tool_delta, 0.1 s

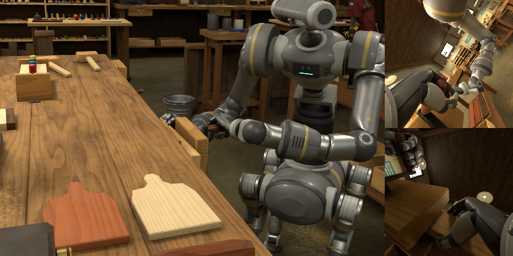R -69 495 1416, -50 8 -86, 3 -99 -12, 49, tips 13 7 104, 18 69 105, 4 68 105, -11 68 102, -23 68 92. L 95 479 1366, -49 70 51, 23 67 -70, 9, tips 13 -27 104, 17 -48 105, 3 -49 105, -10 -48 102, -23 -50 92. Camera 1302, 1 32 95, 100 -3 0

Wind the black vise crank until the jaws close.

R500500500500500500485t500506500i500498500m500499500r500495500l500497500 L500500500500500500495t500496500i500501500m500502500r500500500l500501500
